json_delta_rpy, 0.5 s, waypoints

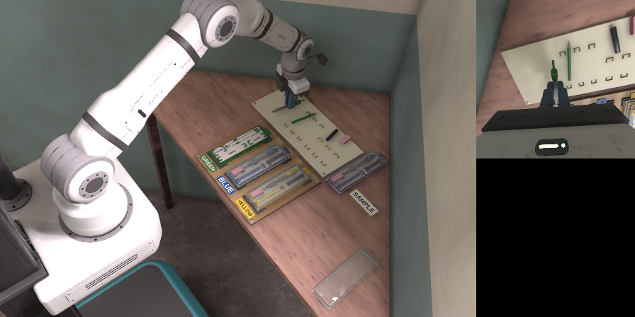R 708 71 59, 0 0 -100, -19 -98 0, 8. Base. Camera -39 -668 1151, 36 49 -80, 80 -60 0

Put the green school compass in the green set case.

{"arm": {"position": {"x": -120.9, "y": 0.9, "z": 7.8}, "rotation": {"roll": 0.0, "pitch": 0.1, "yaw": 6.2}, "grip": 0.00}, "base": {"forward": 0.1, "left": 0.0, "turn_left": 0.0}}
